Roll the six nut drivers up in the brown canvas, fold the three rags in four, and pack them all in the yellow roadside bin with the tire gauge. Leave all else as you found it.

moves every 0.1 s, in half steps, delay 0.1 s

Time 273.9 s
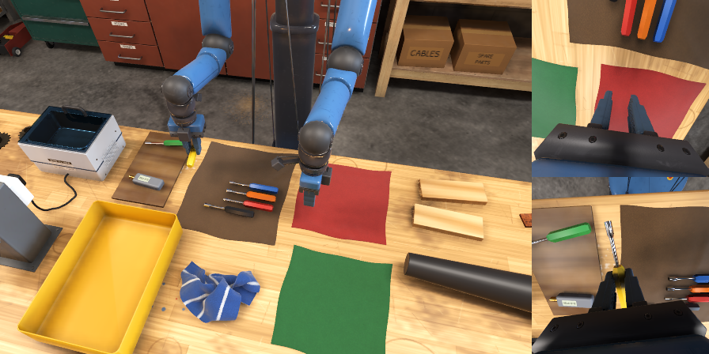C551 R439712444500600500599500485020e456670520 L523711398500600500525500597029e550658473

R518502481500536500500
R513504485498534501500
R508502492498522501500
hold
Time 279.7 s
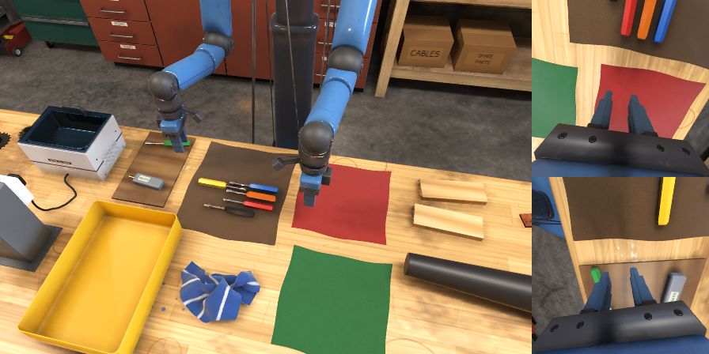C551 R423715457500600500492500400035e456671529 L523711398500600500525500597029e550658473

R459508540500494500500
R473518529
R480522524
R483520521501500502500
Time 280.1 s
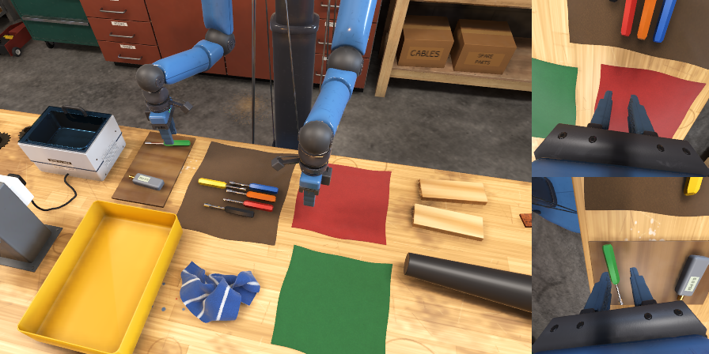C551 R415717466501600500496500400035e457672533 L523711398500600500525500597029e550658473

R490512513
hold
hold
R500498500
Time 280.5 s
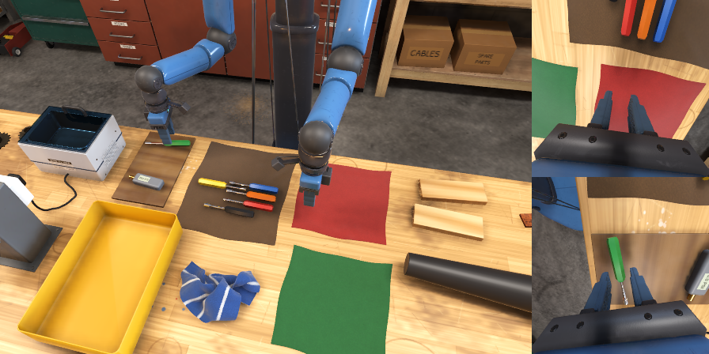C551 R413719468500600500496500400035e458672533 L523711398500600500525500597029e550658473

R500500500
R501510502
R501520502
R499524503
R498524501
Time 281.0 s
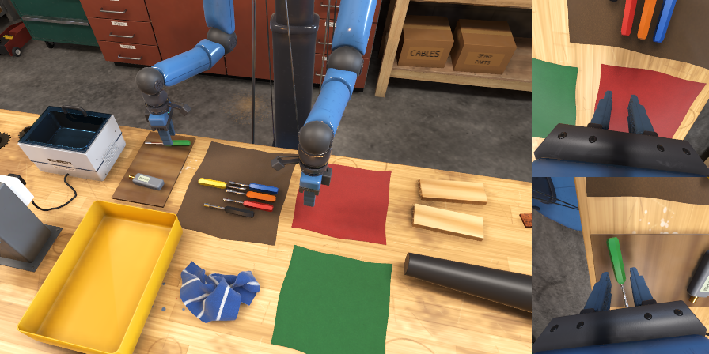C551 R413722468500600500496500400035e458672534 L523711398500600500525500597029e550658473

R500524500
R501522502
R501514502
hold
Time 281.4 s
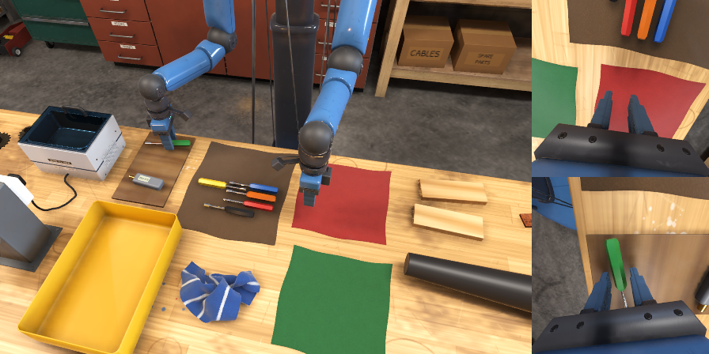C551 R413727468500600500496500400035e458672534 L523711398500600500525500597029e550658473

hold
R500498500500500500465
hold
hold
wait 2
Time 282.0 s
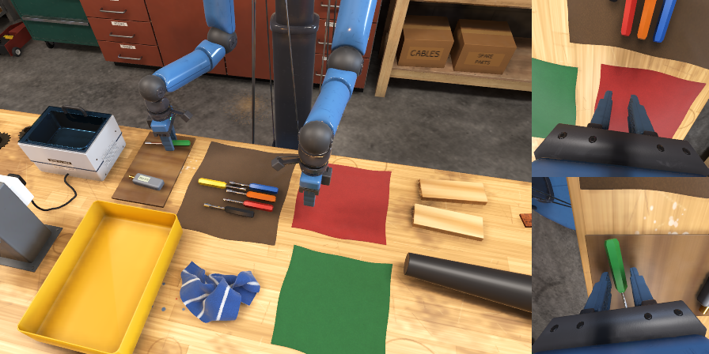C551 R413728468500600500496500400029e458672534 L523711398500600500525500597029e550658473

hold
hold
hold
R501468497
R503438492500498500500
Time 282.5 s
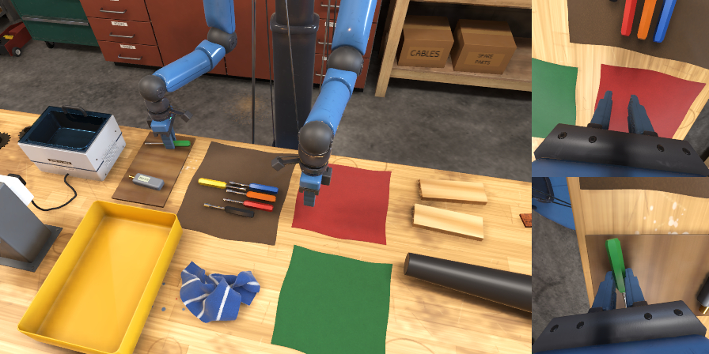C551 R413727468500600500496500400020e458672534 L523711398500600500525500597029e550658473

R509442485500486500500
R515462478500472500500
R517472475500466500500
R517474475500464500500
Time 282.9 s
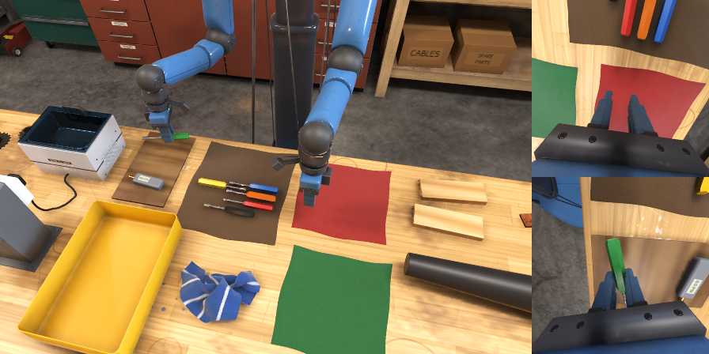C551 R415716464500600500510500400020e457671531 L523711398500600500525500597029e550658473

R519482474500464500500
R520492476500464500500
R523498477501464497500
R523498477499464498500
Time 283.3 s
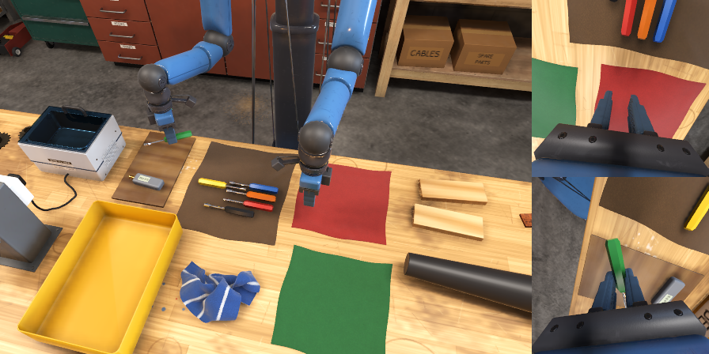C551 R420713459500600500537500407020e455671528 L523711398500600500525500597029e550658473

R523498477500462500500
R523498477500462500500
R522498475500464500500
R522498475500464500500
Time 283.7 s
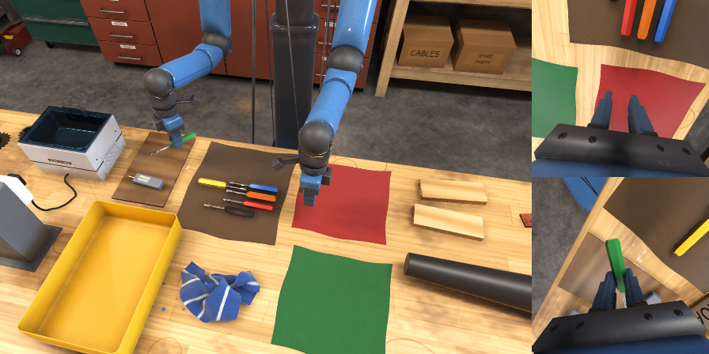C551 R424713453500600500562500421020e455671525 L523711398500600500525500597029e550658473

R521498478500464500500
R521498478499464498500
R522498475499464498500
R522498475500464500500
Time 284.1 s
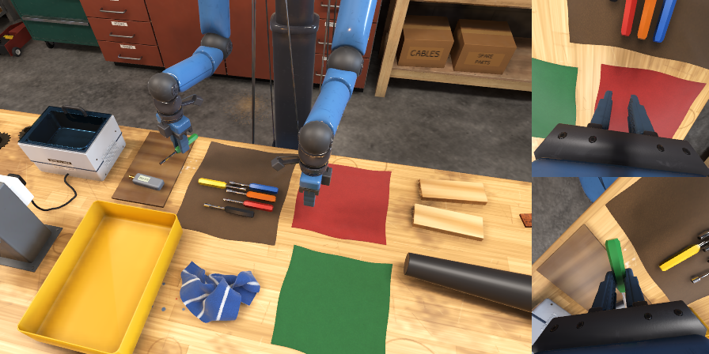C551 R429712448500600500581500441020e454670521 L523711398500600500525500597029e550658473

R523498477500462500500
R523496477500462500500
R523496477500464500500
R521498478500464500500
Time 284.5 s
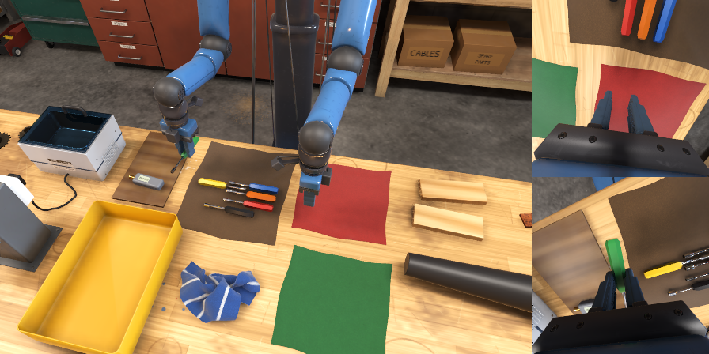C551 R434712443500600500594500467020e454670518 L523711398500600500525500597029e550658473

R522498475500464500500
R522498475500464500500
R519502479499464498500
R514504483499466498500
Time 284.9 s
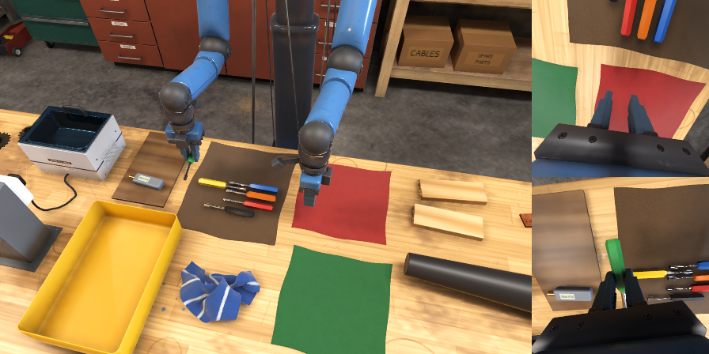C551 R439712437500600500600500494020e455669514 L523711398500600500525500597029e550658473

R507502490500480500500
hold
R501500502
R501500502500500500500
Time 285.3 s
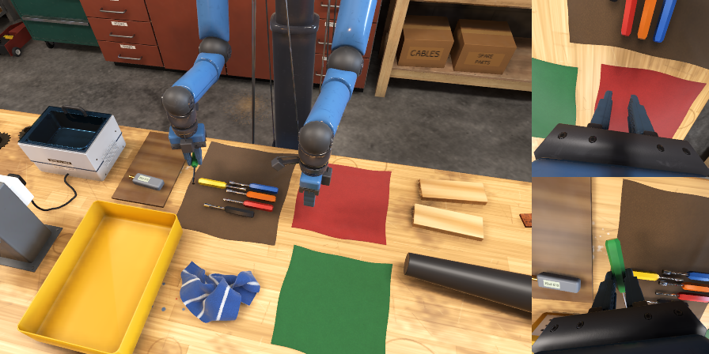C551 R440713435500600500600500506020e455669512 L523711398500600500525500597029e550658473

R502500499500496500500
R506502493500484500500
R511504486500472500500
R514506483500466500500
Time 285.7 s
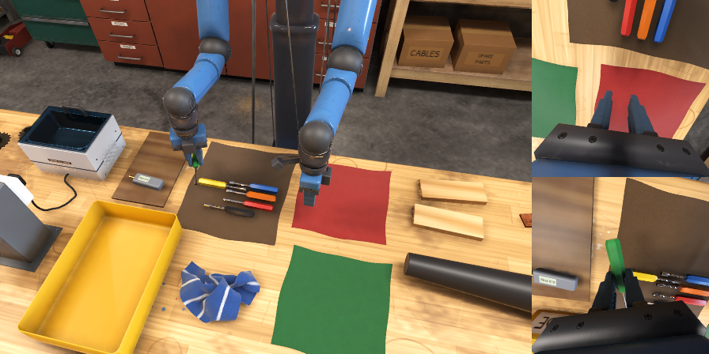C551 R441713434500600500598500518020e455668511 L523711398500600500525500597029e550658473

R515506480500464500500
R515506480498464501500
R514506483498464501500
R514504483500464500500
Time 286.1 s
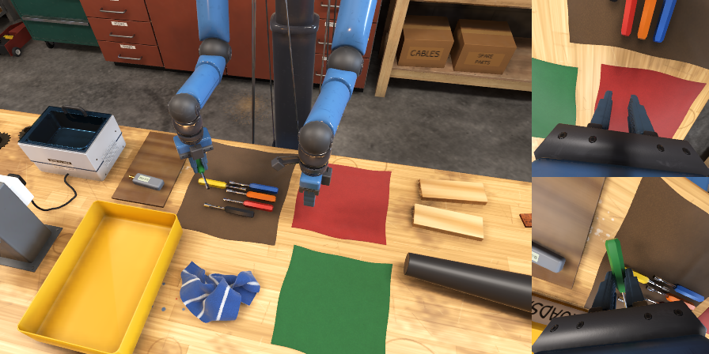C551 R444715430500600500590500544020e455667508 L523711398500600500525500597029e550658473

R514504483500464500500
R514506483500464500500
R514508483500464500500
R515506480500464500500
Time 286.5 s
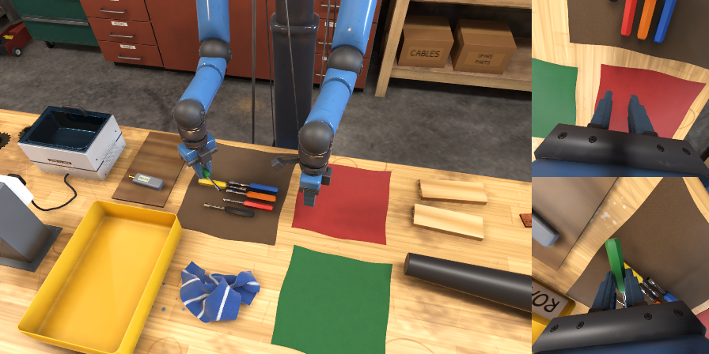C551 R448717426500600500574500567020e456666505 L523711398500600500525500597029e550658473

R515506480500464500500
R514506483500464500500
R514504483499464498500
R514506483499464498500
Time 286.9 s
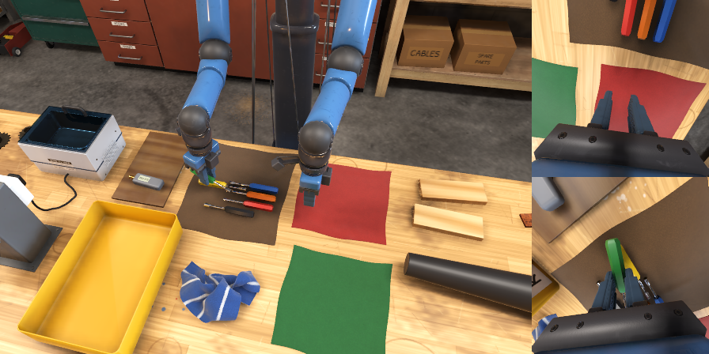C551 R451718421500600500552500585020e457665501 L523711398500600500525500597029e550658473

R514506483500464500500
R514506483500464500500
R514508483500466500500
R509516490500480500500
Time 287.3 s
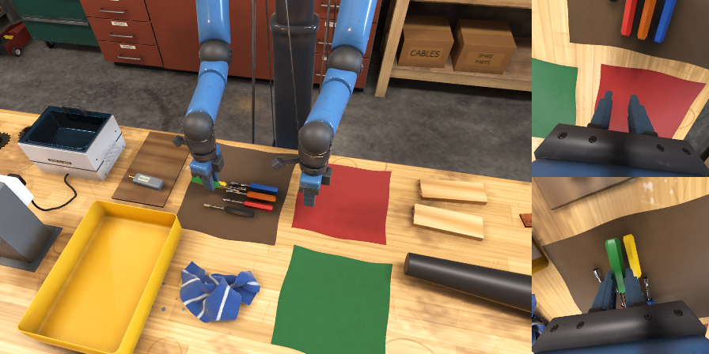C551 R454720418500600500527500596020e457663497 L523711398500600500525500597029e550658473

R503526497
R500532500
R499530503
R499520503
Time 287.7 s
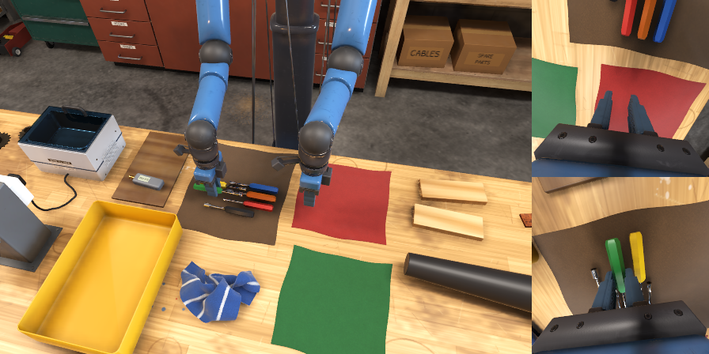C551 R454726417500600500525500597020e457663497 L523711398500600500525500597029e550658473

R500510500
R500506500
R500504500
R500502500
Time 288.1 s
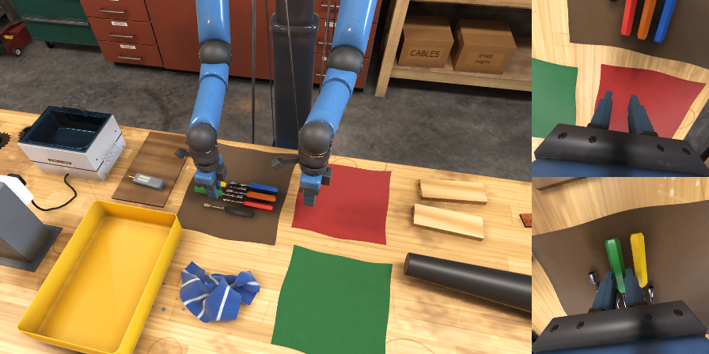C551 R454728417500600500525500597020e457663497 L523711398500600500525500597029e550658473

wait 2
R501500502500500500510
R501500502500500500504
hold
R500498500
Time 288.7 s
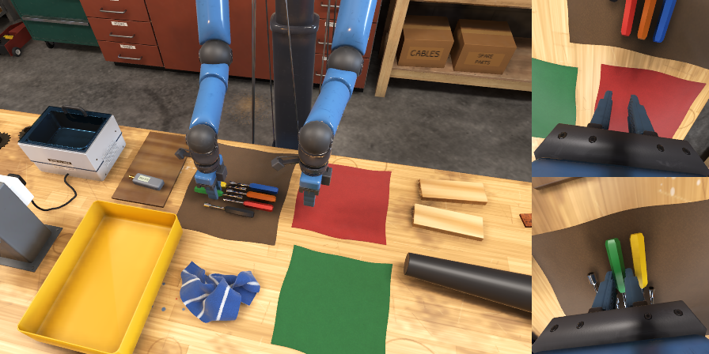C551 R454729417500600500525500597025e457663497 L523711398500600500525500597029e550658473

hold
hold
hold
hold
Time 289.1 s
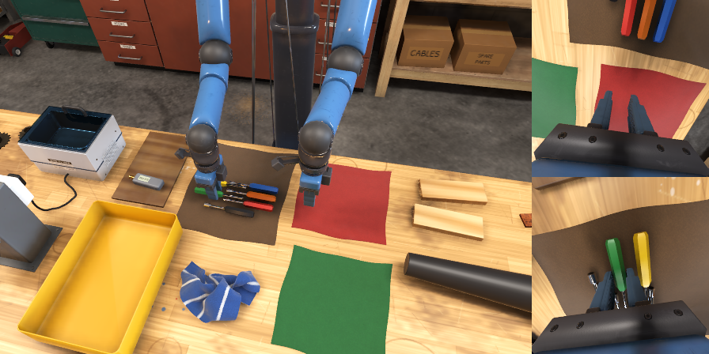C551 R454728417500600500525500597024e457663497 L523711398500600500525500597029e550658473

R500482500
R500462500
R501456502
R495460502500500500509 L495500502
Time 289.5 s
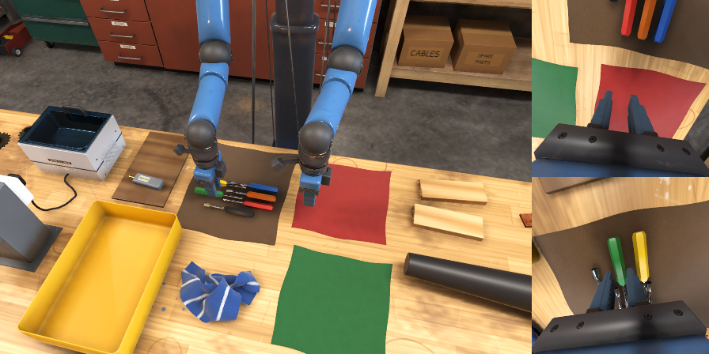C551 R454722417500600500525500597024e457663497 L523711398500600500525500597029e550658473

R460474502 L460504504
R420488502500500500518 L424510507
R400496502 L408514510
R399498503500500500522 L406514511
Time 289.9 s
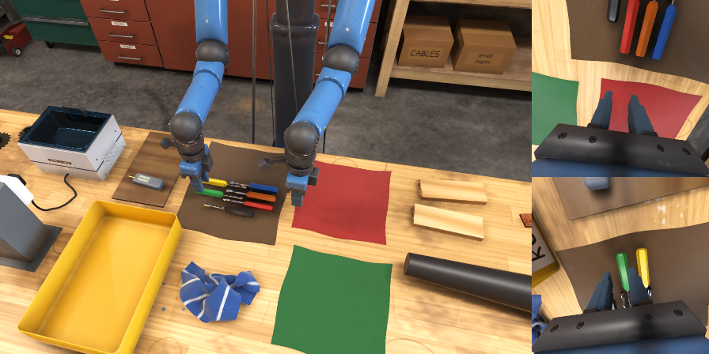C551 R440718418500600500525500597042e453663497 L510713400500600500525500597029e544656472

R401498504 L408512510
R404496505501500502509 L408512510
R406494504 L411514511
R412496504 L417512510
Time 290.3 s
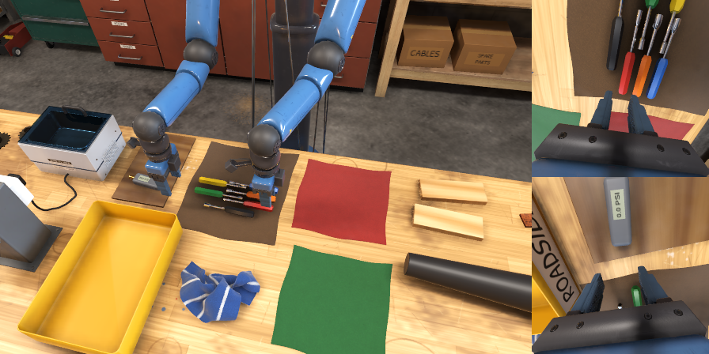C551 R418718419500600500525500597060e445660494 L489716402500600500525500597029e533649468

R444496503 L448506505
R481498502
hold
hold
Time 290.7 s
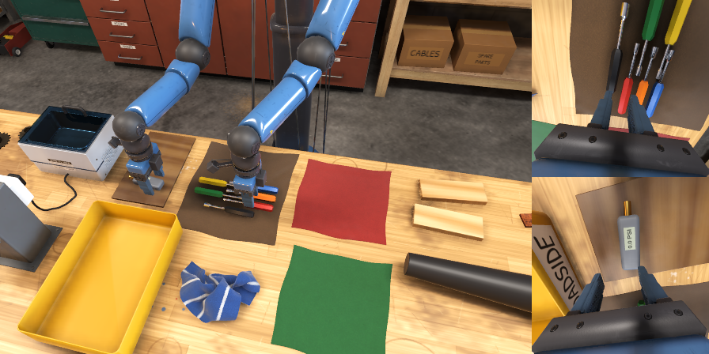C551 R411718419500600500525500597060e442659493 L482717403500600500525500597029e529646467

L503498501
hold
hold
Re500506500 Le501508502
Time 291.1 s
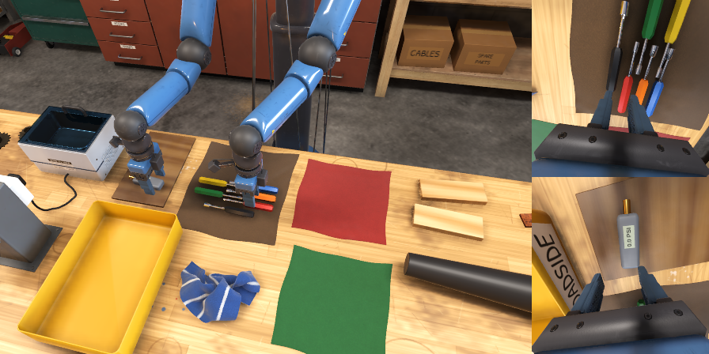C551 R411717419500600500525500597060e442659493 L483717403500600500525500597029e529646467

R500498500e500514500 Le502516504
Re499520498 Le502524504
Re499524498 Le502528504
Re499528498 L500498500e502534504
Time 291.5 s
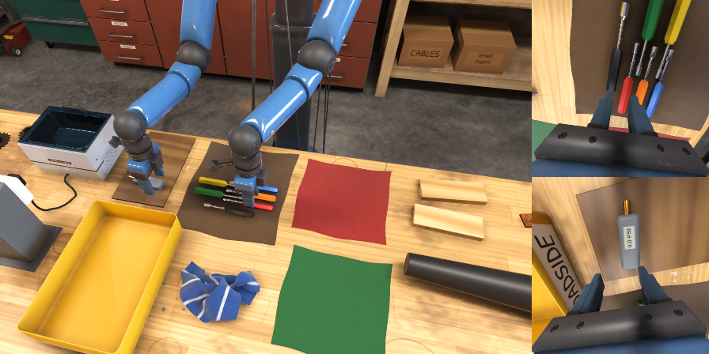C551 R411717419500600500525500597060e442663493 L482717403500600500525500597029e529651468

R500498500e498532496 Le501536502
Re498536495 Le501540502
Re498536495 L500498500e500540500
Re498536495 Le500540500
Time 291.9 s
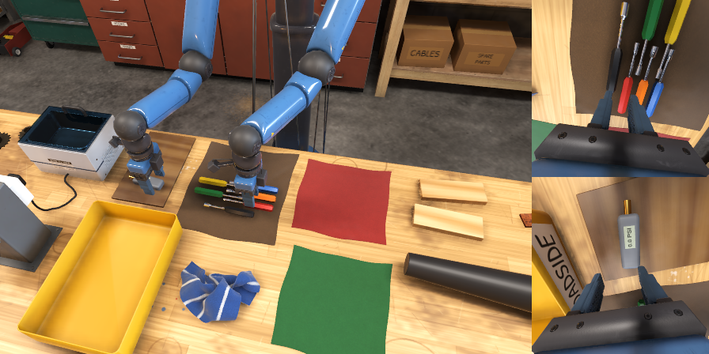C551 R411717419500600500525500597060e441671492 L482717403500600500525500597029e529659468

Re497536493 Le499538498
Re497536493 Le499538498
Re497532493 Le497534497
R500500500e497528493 Le497530497
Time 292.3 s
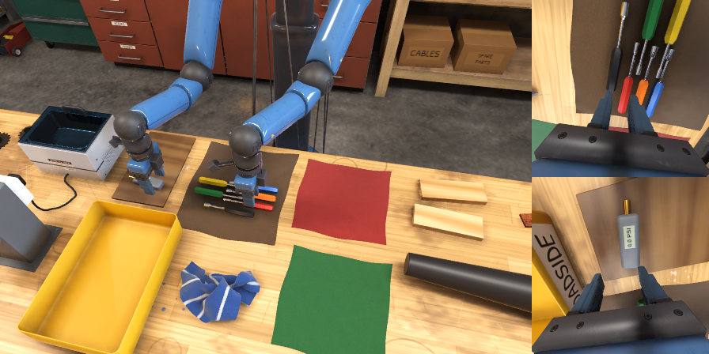C551 R411717419500600500525500597060e441679491 L483717403500600500525500597029e529667467

Re497524493 L500500500e497526497
Re498520495 Le499522498
Re498516496 Le499516498
R500502500 L500500500
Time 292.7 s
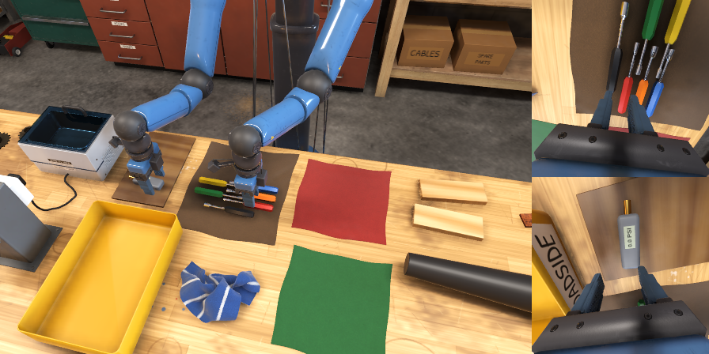C551 R411717419500600500525500597060e440684489 L483717403500600500525500597029e529672467

hold
hold
R501500502
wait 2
L480506500
